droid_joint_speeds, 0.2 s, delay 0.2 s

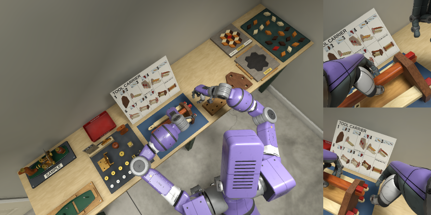R joints 102 36 -51 95 68 -79 41, 600 -80 197, -8 31 -95, 97 24 0, 14, tips 15 26 124, 15 68 126, 6 43 74, -10 40 66. L joints 123 36 -87 108 60 -85 84, 561 72 147, -2 -9 -100, -99 -16 3, 26, tips 17 -30 125, 23 -71 125, 3 -70 124, -10 -40 66. Torso joints 385. Base. Camera 185 222 1349, 36 -7 -93, -38 -92 -8

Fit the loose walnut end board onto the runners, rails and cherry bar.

[0.00, 0.00, 0.00, 0.00, 0.00, 0.00, 0.00, 0.85, 0.000, 0.000, 0.000, 0.000, 0.000, 0.000, 0.000, 0.000, 0.000, 0.000, 0.000, 0.000, 0.03, 0.00, 0.02, -0.01, 0.03, -0.02, -0.02, 0.61, -0.001, -0.005, 0.004, 0.006, 0.013, 0.001, 0.006, 0.008, 0.001, 0.000, 0.000, 0.000, 0.000, 0.000, 0.000, 0.00]
